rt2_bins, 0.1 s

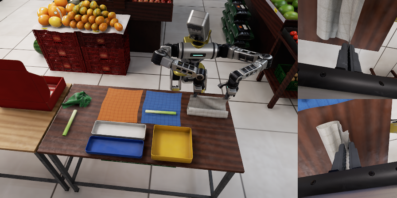R 385 -36 137, -9 2 -100, -99 9 9, 8. L 405 186 137, -9 1 -100, -99 9 9, 2. Base. Camera 1411 -358 1159, -69 -1 -72, -1 100 0

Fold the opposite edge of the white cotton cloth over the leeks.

0 139 126 128 128 131 128 239 140 127 129 128 133 128 248 128 128 128
